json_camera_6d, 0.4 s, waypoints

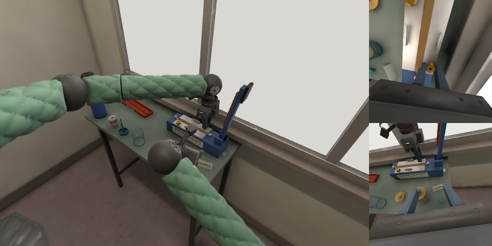R 26 93 707, 36 3 93, 88 32 -35, 62. L 101 9 931, -2 76 65, 63 -50 60, 21. Camera 1408, 1 -76 -65
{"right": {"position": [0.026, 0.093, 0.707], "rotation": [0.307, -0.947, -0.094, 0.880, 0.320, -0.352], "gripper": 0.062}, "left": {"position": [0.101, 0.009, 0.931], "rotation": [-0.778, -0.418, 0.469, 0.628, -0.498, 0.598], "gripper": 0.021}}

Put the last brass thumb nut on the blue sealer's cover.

{"right": {"position": [0.026, 0.092, 0.707], "rotation": [0.306, -0.947, -0.094, 0.880, 0.319, -0.352], "gripper": 0.062}, "left": {"position": [0.101, 0.010, 0.931], "rotation": [0.005, -0.650, 0.760, 1.000, 0.014, 0.006], "gripper": 0.000}}
